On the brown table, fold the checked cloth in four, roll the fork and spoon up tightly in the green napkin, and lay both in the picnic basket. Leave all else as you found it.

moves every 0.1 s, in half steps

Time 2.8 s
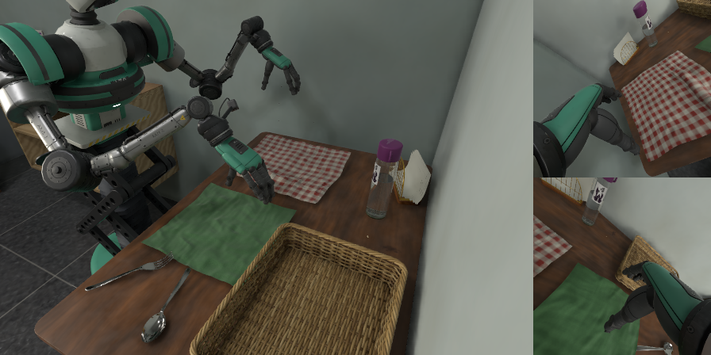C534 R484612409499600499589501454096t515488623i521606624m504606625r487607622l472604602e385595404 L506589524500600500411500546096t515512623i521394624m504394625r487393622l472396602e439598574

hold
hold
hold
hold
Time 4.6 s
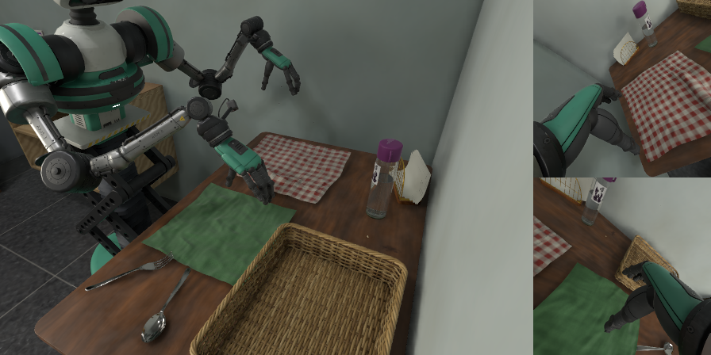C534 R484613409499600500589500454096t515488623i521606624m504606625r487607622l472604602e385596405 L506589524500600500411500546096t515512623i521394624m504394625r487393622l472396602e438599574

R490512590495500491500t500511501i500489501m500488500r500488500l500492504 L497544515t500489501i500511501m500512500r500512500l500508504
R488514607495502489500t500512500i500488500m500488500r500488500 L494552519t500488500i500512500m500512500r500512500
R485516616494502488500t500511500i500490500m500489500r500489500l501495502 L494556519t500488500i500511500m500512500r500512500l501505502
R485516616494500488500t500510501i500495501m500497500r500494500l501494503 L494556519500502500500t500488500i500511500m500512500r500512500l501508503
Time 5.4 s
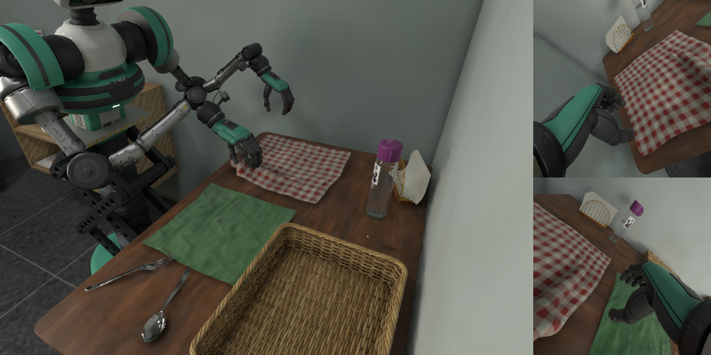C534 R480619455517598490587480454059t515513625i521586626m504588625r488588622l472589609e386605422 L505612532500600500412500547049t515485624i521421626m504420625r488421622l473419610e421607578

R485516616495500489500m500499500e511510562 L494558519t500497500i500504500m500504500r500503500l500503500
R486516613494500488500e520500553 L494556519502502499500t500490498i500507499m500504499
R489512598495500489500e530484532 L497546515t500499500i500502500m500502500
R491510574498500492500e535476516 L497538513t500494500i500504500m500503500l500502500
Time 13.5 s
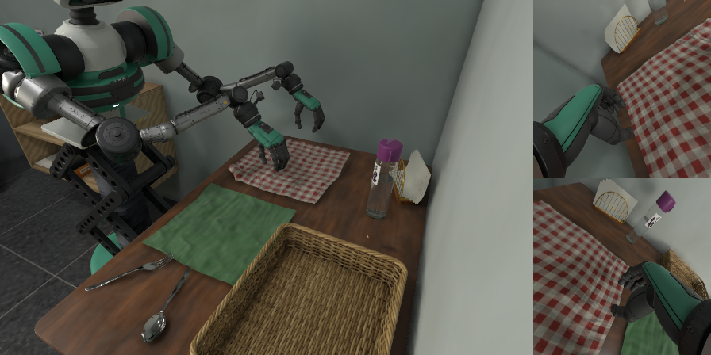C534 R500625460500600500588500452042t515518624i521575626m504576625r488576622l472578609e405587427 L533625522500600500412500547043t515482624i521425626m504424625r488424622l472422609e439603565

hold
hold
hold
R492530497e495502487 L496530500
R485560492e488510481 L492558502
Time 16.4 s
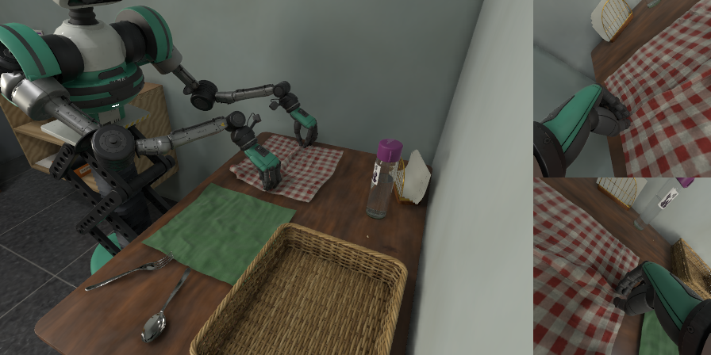C534 R496643459500600500588500452008t515534625i521555626m504558625r488554622l472555609e402591426 L531643523500600500412500548003t515465625i521448626m504445626r488445622l472444610e433607565

Rt500506500i500494500m500496501r500494500l500495500 Lt500493500m500505500r500505500l500506500
Rt500507499i500493499m500496500r500494500l500495500 Lt500498500m500506500r500506500l500506500
Rt500508499i500493498m500495500 Lt500498499m500506499r500506500
Rt500503499i500496499m500494500 Lt501487496i499504499m500503498
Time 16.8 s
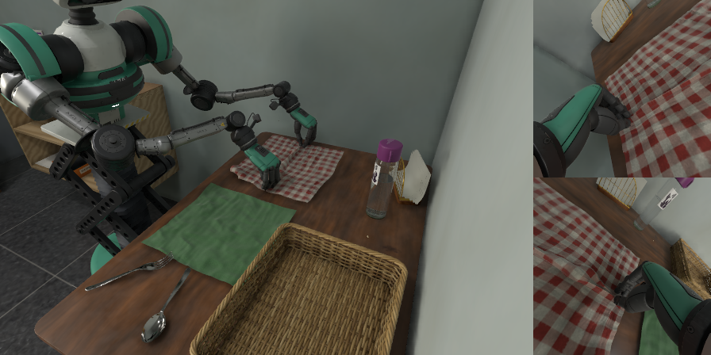C534 R496643459500600500588500452002t515536626i522552626m504553626r488547622l472550609e402591425 L531642523500600500412500548000t515465626i522451625m504450626r487452622l472451610e433607565

Rm500495500 Lt503472489i498511495m500505496
Rt500505499 Lt505460481i498518491m501508494
Rt501520494i499490496m500497498 Lt505463480i498519490m501509495
Rt503533486i498483492m500494495 Lt506469482
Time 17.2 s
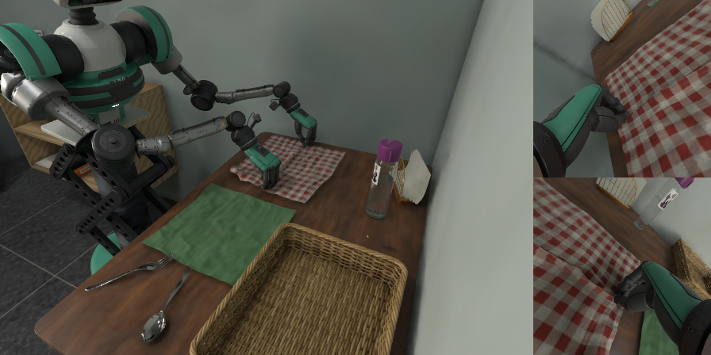C534 R497643459500600500588500452000t515538625i522551626m504550626r488547622l472549609e402591425 L531643523500600500412500548000t513452622i521450625m504451624r488453622l472451610e433607565

Rt505541478i497477489m501490494
Rm501491495
hold
hold
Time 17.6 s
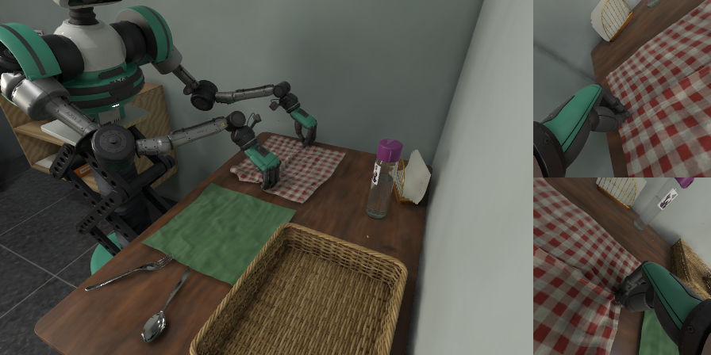C534 R497643458500600500588500452000t514541624i521551626m504550625r488547622l472549609e402591425 L531643523500600500412500548000t513451622i522451625m504451624r488453622l472451610e433607565

Rm501490495
L502500499500500500500
hold
Ri497476488
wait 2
Lt506476486i498516492m501505496r500497500l499497500
Rt506538479 Lt503498497i499498499m500492500r499486502l498491501
Lt502523503i500482501m499476503r499476502l498478501
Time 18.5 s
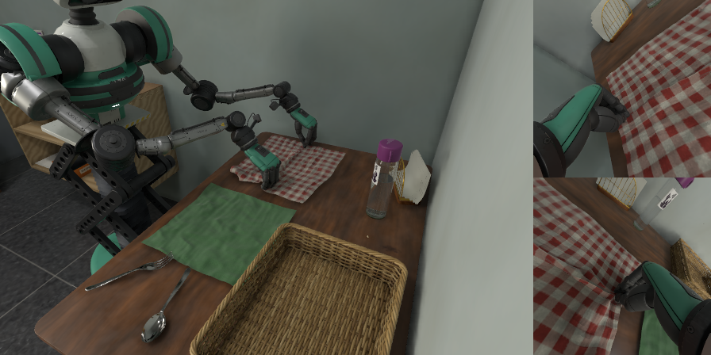C534 R496643458500600500588500452000t515541624i522551626m503549625r488547622l472549609e402591425 L531643523500600500412500548000t513451621i520448626m504448624r487448622l471448610e433607565

Lt502531503i500476500m499475501r500478500l501472499
Lt502529503i500476500m501482500r501487498
Li500481498m502488499r501492498l502491499
Li500488498m502493500r500494499l501497500
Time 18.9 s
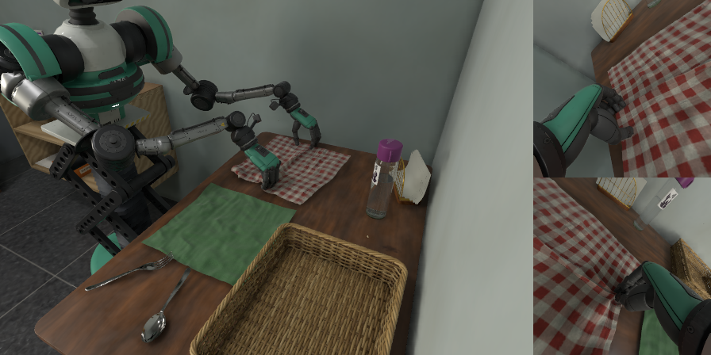C534 R496643458500600500588500452000t515541624i522551626m502549625r488547622l472549609e402591425 L531643523500600500412500548046t515483625i521421625m504423625r488426622l472421609e433607565

L500502500t500502500i500497500m501495500
Li500504501
Li500506501m500499500r500499500
L500494500t500495499i500501500m499500500r500501500l500502500
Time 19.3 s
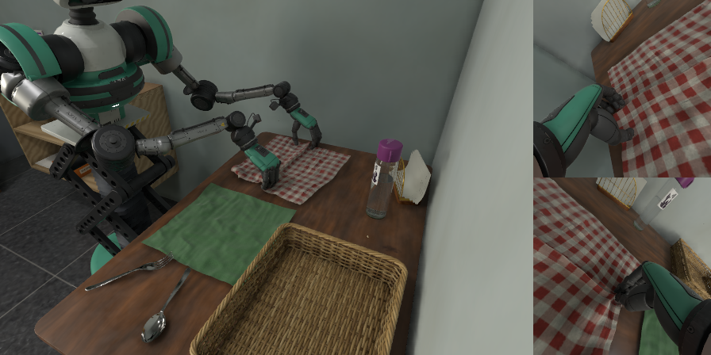C534 R496643458500600500588500452000t515541624i522551626m502549625r488547622l472549609e402591425 L531643523500600500412500548050t515484624i521420625m505418625r487422622l473419609e433607565

L500482500t500490499i500502500m499502500
L500478500t501486498i500504500m499504500
L500486500t500505500i500502500r500499500l500499500
hold
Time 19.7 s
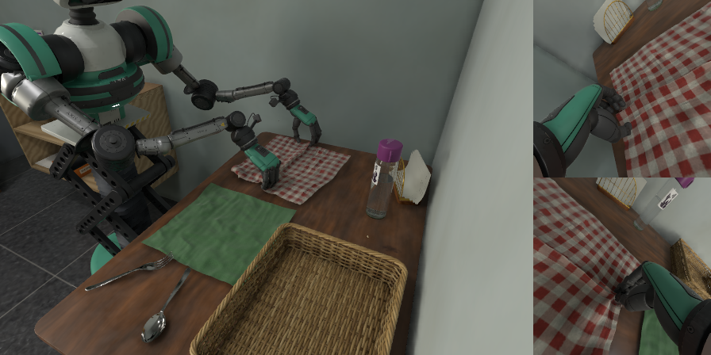C534 R496643458500600500588500452000t515541624i522551626m502549625r488547622l472549609e402591425 L531639523500600500412500548037t516475623i521423625m504422625r487423622l473421609e434606566

Lt499510501
hold
hold
L502516499
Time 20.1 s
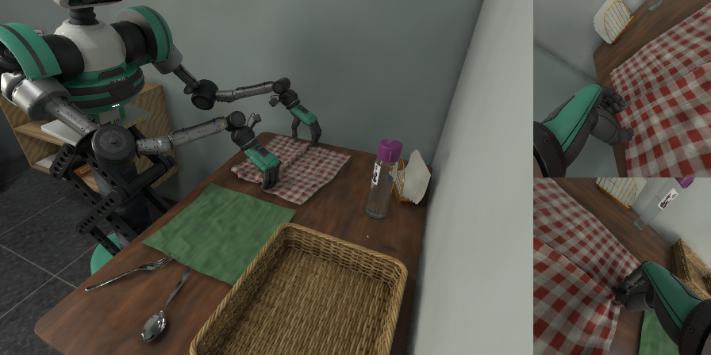C534 R496643458500600500588500452000t515541624i522551626m502549625r488547622l472549609e402591425 L531639523500600500412500548047t515484624i521422625m504422625r487422622l473420609e434606566

L502530499502500499500
L500526500
hold
hold
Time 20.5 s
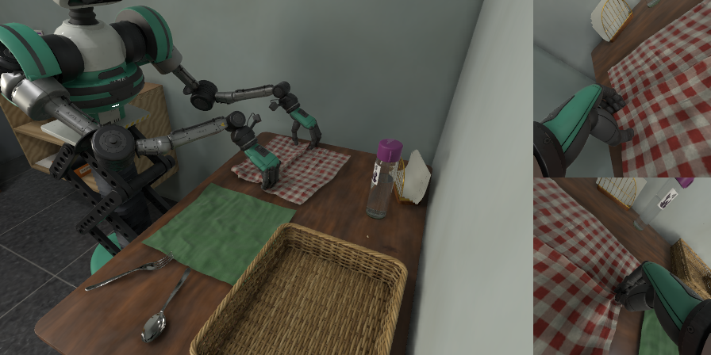C534 R496643458500600500588500452000t515541624i522551626m502549625r488547622l472549609e402591425 L531643523501600500412500548047t515484624i521422625m504422625r487422622l473420609e433607565

hold
L501508502
L501510502501500502500m500500501
L500512500
Li500500501
Lt500499501m501499501
hold
L498514501
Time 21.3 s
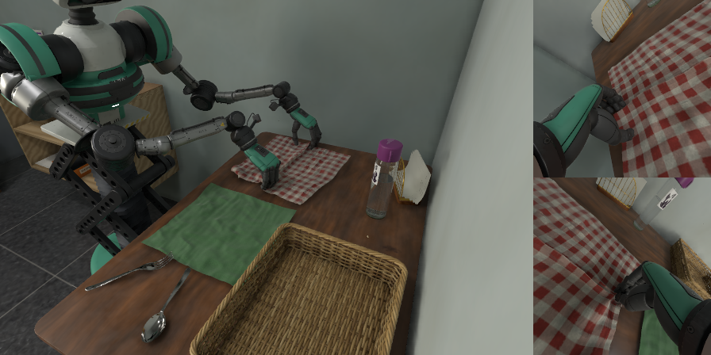C534 R496643458500600500588500452000t515542624i522551626m502549625r488547622l472549609e402591425 L531643523501600500412500548047t515484625i521423626m505423626r487422622l473420609e433607565

Li500499500m500499500
Lt500499500
Lt500494500i500506500m499505500r500505500l500504500
hold
Li500507500m500505500r500505500l500504500
Lt500493500i500507500m500506500r500505500l500504500
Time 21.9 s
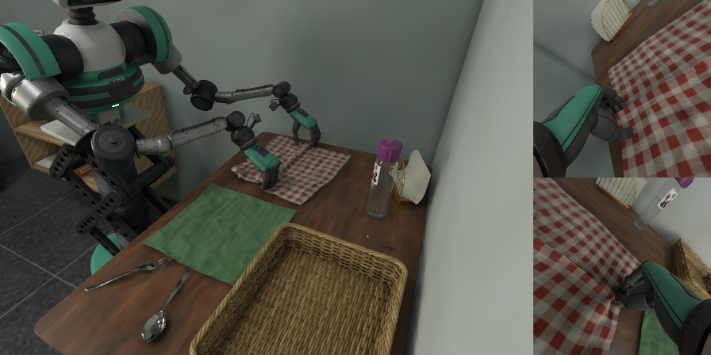C534 R496643458500600500588500452000t515542624i522551626m502549625r488547622l472549609e402591425 L531643523501600501412500548039t515481625i521428626m504427626r487427622l473424609e433607565

Li500507500m500506500r500505500l500504500
Lt501493499i500507499m500505499r500505500l500504500
Lt501492499i500507499m500506499r500505500l500504500
Li500506500m500505500r500505500l500505500
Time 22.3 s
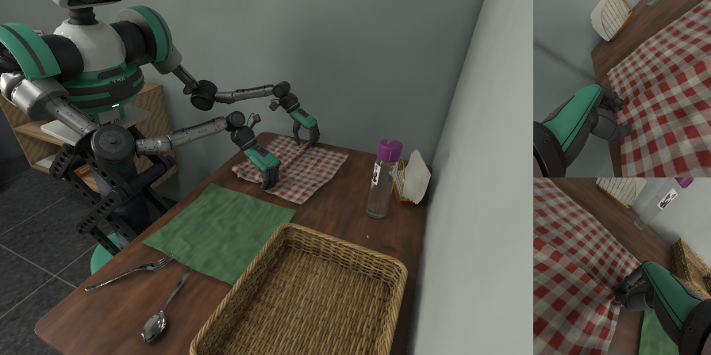C534 R496643458500600500588500452000t515542624i522551626m502549625r488547622l472549609e402591425 L531643523500600501412500548026t515476625i521435625m504434625r487432622l472429609e433607565

Lr500505500l500505500
Lt500496500i500504500m500504500r500505500l500506500
Lt500496500i500505500m500505500r500505500l500506500
Lt500496500i500505500r500505500l500506500
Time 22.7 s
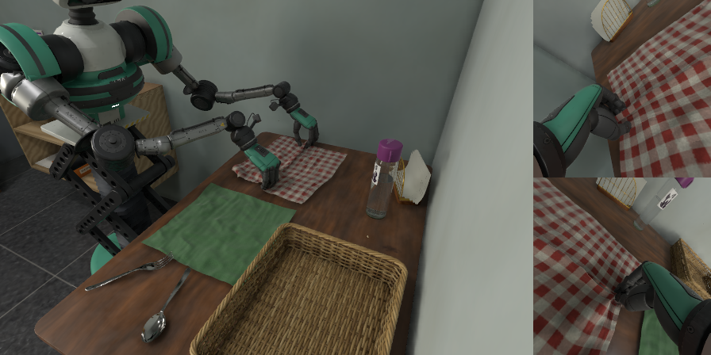C534 R496643458500600500588500452000t515542624i522551626m502549625r488547622l472549609e402591425 L531643523501600500412500548013t515470624i521443625m504441625r487440622l472437610e433607565

Lt500496500i500505500m500505500r500505500l500506500
Lt500495500i500505500m500505500r500505500l500506500
Lt500495500i500505500m500505500r500505500l500506500
Lt500494500i500506499m500505500r500505500l501506500
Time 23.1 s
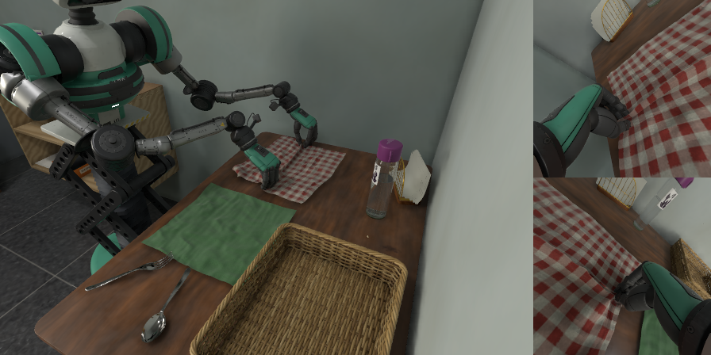C534 R496643458500600500588500452000t515542624i522551626m502549625r488547622l472549609e402591425 L531643523501600500412500548005t514467625i521448626m504446625r487446622l472444610e433607565

Lt501493500i500506499m500505500r500506500l501506500
Lt501498499i500503499m500506499r500505500
Lt501488497i499506498m500503499l500503499
Lt503474490i498514494m501506496
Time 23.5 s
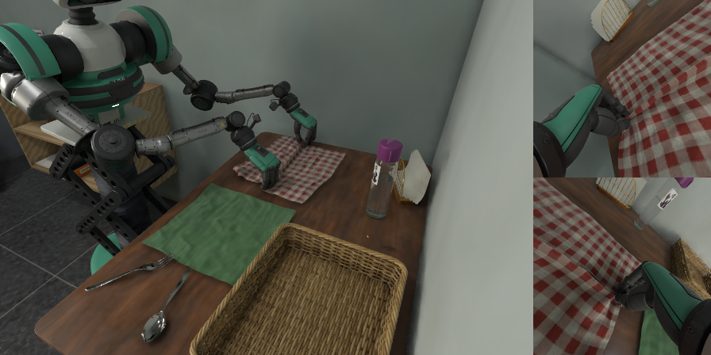C534 R496643458500600500588500452000t515542624i522551626m502549625r488547622l472549609e402591425 L531643523501600501412500548001t514466625i521450626m504450626r487452622l473451609e433607565

Lt505462482i498520490m501509495
Lt507460479i499522489m501510494
hold
hold
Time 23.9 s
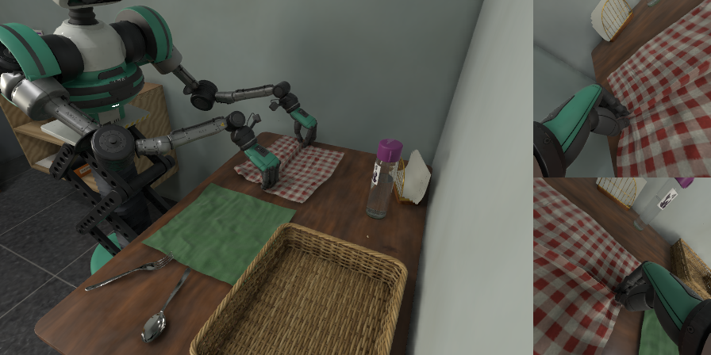C534 R496643458500600500588500452000t515542624i522551626m502549625r488547622l472549609e402591425 L531643523501600501412500548000t514463625i521450626m503450625r487453622l472451609e433607565

hold
R500496500 L500502500
R501482502 L501486497499500503500
R506458499498500496500 L506464495497500499500
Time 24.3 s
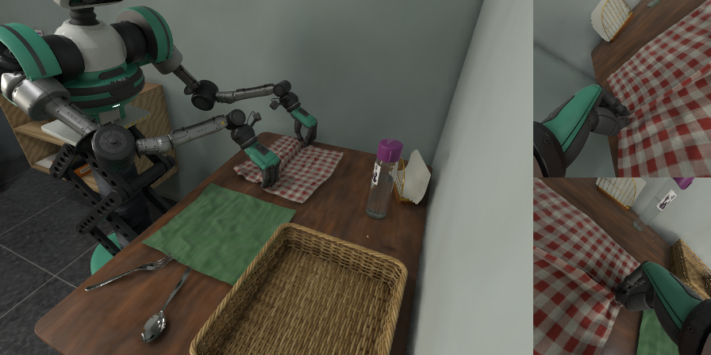C534 R497640459500600500588500452000t515542624i522551626m502549625r488547622l472549609e402591425 L531641523499600500412499548000t515462624i521449626m503450625r487453622l472451609e434607565

R510438497495500494500 L512440492495500494500
R516426492492500488500 L517424489494500488500
R523420488491500482500 L524420485491500482500
R529422483489500479500 L530422484489500479500
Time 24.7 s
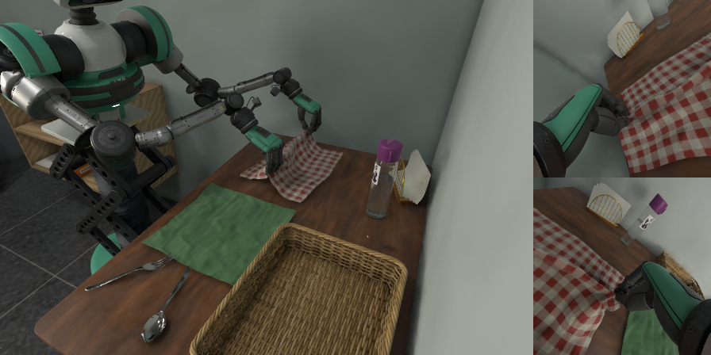C534 R500627457508600495587491452000t515542624i522551626m502549625r488547622l472549609e404588423 L535628520508600496413509548000t515462624i521449626m503450625r487453622l472451609e436605565

R533422481489500479500e512472485 L534424483487500480500
R536424482486500478500e513470486 L535424480486500478500
R537424481485500474500m503490495e512472489 L536424479486500473500
R537426481486500473500e510476493 L538426478486500473500
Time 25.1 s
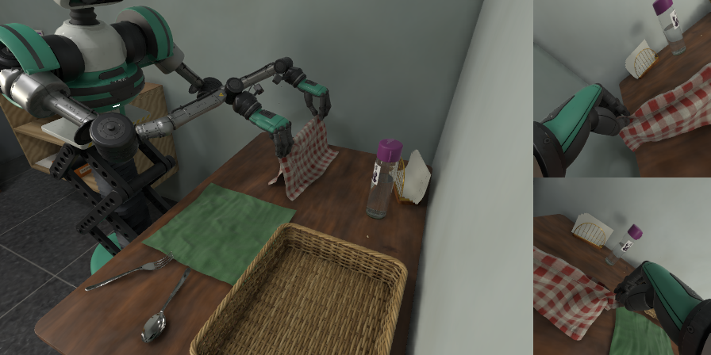C534 R509609452527595485583469454000t515542624i522551626m507550626r488547622l472549609e406582421 L544610515526595485416530546000t515462624i521449626m503450625r487453622l472451609e439603563

R536428479486500473500t505537480e510476493 L539428480486500473500
R531438482488500477500 L534438483486500478500
R524452485491500482500 L525454487489500483500
R514472493495500489500 L514472493495500489500
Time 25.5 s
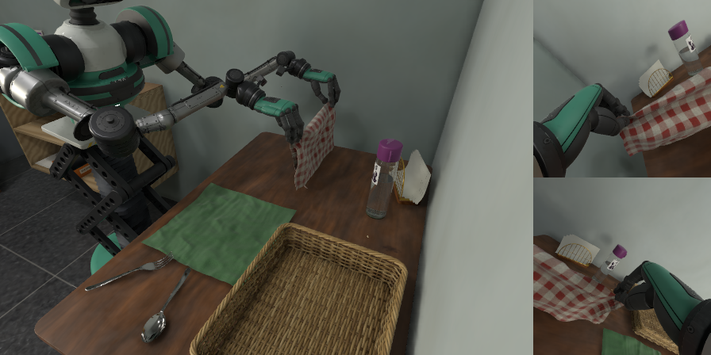C534 R516597448540589478578454457000t515542624i523551626m509551627r488547622l472549609e408578420 L551598512539589478422545543000t515462624i522449626m503450625r487453622l472451609e443602560

hold
R500500500
hold
hold
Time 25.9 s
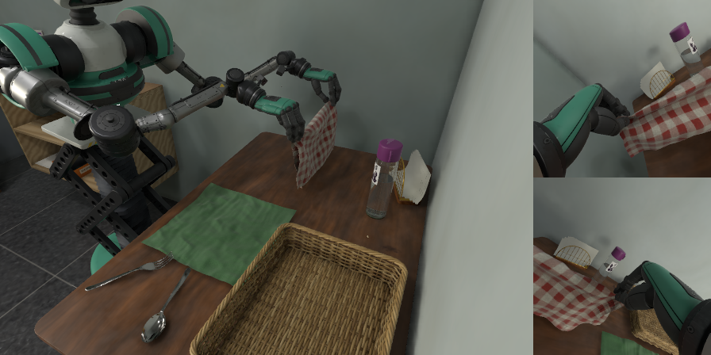C534 R516596448541588477578453458000t515543624i523551626m508552627r488547622l472549609e408577420 L551597512540589477422546543000t515462624i522449626m503450625r487453622l472451609e443602560

R495510503 L494508501
R489524505 L487520505
R475540513 L473536514499500498500
R459548521 L458544524
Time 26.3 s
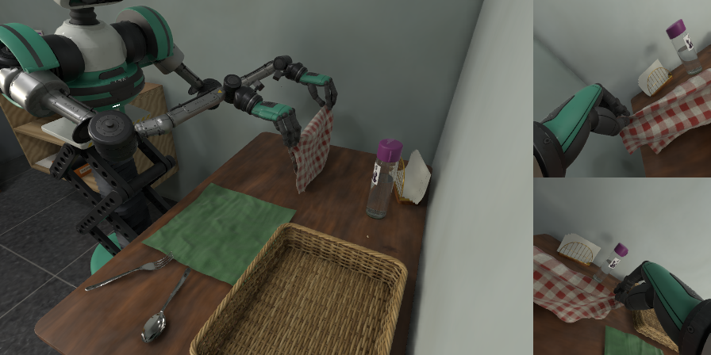C534 R513602450541588478578453458000t515543624i523551626m508552627r488547622l472549609e407580419 L548603513541588477422547542000t515462624i522449626m503450625r487453622l472451609e439604561

R440550531e473534487 L442546532
R428542539e473534487 L429540537
R423538542e472534490 L423538542
R423540542e472534494 L421540543503500501500
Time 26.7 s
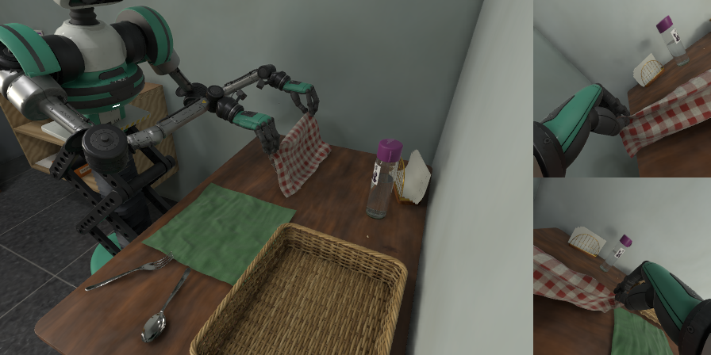C534 R498611458541588478577453458000t515543624i523551626m508551627r488547622l472549609e401587417 L533611522541588477423547542000t515462624i522449626m503450625r487453622l472451609e424610569

R427544537501500502500 L426544540502500504500
R432552537503500505500 L433552536503500505500
R439558534504500507500 L439558534504502507500e429506519
R444562531505500509500 L444562531505502509500
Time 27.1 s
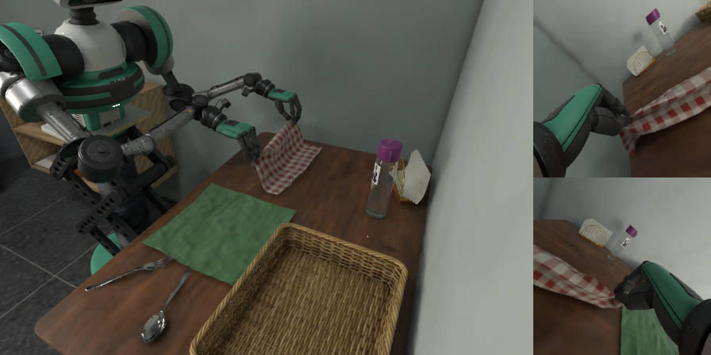C534 R484622465538590480579456457000t515543624i523551626m508552627r488547622l472549609e395594417 L519622529538590479421544543000t515462624i522449626m503450625r487453622l472451609e407613574

R449564528505500509500 L449564528505500509500
R453562526505500509500e482524509 L453562526505500511500
R456554525505500511500e484518508 L456556523505500511500
R459548521505500511500e484518508 L459550521505500511500
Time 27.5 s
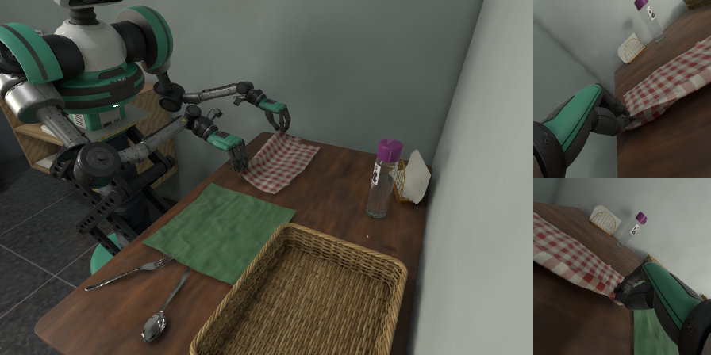C534 R474635471532593483582464456000t515543624i523551626m508552627r488547622l472549609e391600419 L509634535532593482418537545000t515462624i522449626m503450625r487453622l472451609e396612577

R466538517505500511500e486516507 L467538519505500509500
R473530514505500509500e490512507 L474530515505500509500
R484518508 L484518508
L495508503502500504500
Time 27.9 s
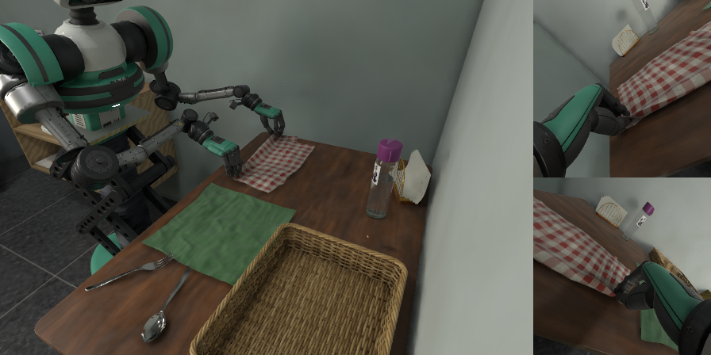C534 R469640474528595485583469455000t515543624i523551626m508552627r488547622l472549609e388602420 L504640537528595484417532545000t515462624i522449626m503450625r487453622l472451609e391611578

hold
L500498500
hold
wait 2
R501498502
